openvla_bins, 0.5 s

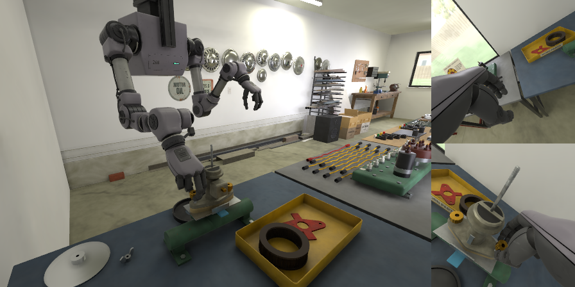R -58 139 574, 6 94 33, 63 22 -74, 18, tips 15 29 124, 22 61 125, 5 62 125, -12 43 55, -28 40 51. L 187 -190 1073, 1 96 29, -76 -19 62, 36, tips 15 -21 125, 23 -72 126, 5 -73 126, -11 -40 66, -27 -38 59. Base. Camera 466, -1 -96 -30

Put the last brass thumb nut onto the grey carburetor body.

129 134 130 128 128 128 9 128 128 128 128 128 128 128 128 128 128 128 128 128 128 128 128 128 128 128 128 128 97 128 128 128 128 128 128 128 128 128 128 128 128 128 128 128 128 128 128
